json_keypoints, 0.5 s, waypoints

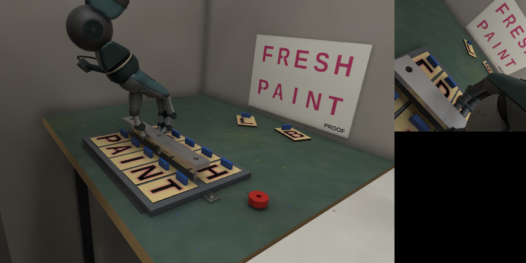R 246 -251 56, -10 -10 -99, 72 -70 0, 25, tips 15 27 124, 23 67 125, 6 67 125. Base. Camera -320 -415 285, 93 11 -36, 14 -99 5
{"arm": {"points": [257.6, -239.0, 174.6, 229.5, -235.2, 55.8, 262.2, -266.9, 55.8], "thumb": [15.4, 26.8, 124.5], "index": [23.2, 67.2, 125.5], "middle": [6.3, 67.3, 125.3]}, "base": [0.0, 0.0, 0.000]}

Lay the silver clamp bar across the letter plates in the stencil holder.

{"arm": {"points": [257.7, -239.7, 163.6, 234.1, -241.2, 45.0, 256.4, -262.9, 44.9], "thumb": [19.5, 65.4, 107.4], "index": [20.8, 46.3, 118.5], "middle": [5.3, 47.6, 116.2]}}
